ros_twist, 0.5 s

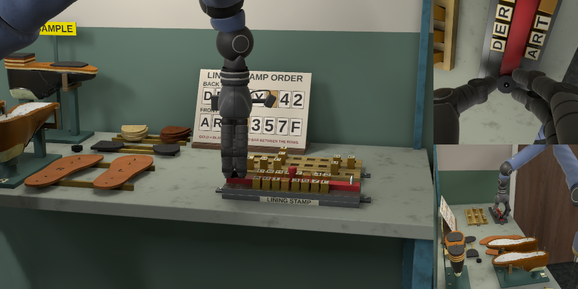R 391 -711 859, 0 0 -100, -100 -2 0, 20, tips 0 -23 176, 15 19 178, -15 20 177. Base. Camera -1084 -784 1294, 96 7 -25, 7 -100 -1

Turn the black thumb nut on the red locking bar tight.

twist: {linear: {x: 0.001, y: 0.000, z: 0.000}, angular: {x: 0.00, y: 0.00, z: -0.22}}
gripper: {position: 0.004}
thumb: {thumb_x: 0.000, thumb_y: 0.018, thumb_z: -0.009}
index: {index_x: 0.000, index_y: -0.017, index_z: -0.007}
middle: {middle_x: 0.000, middle_y: -0.014, middle_z: -0.006}
cmd_vel: {linear: {x: 0.000, y: 0.000}, angular: {z: 0.000}}
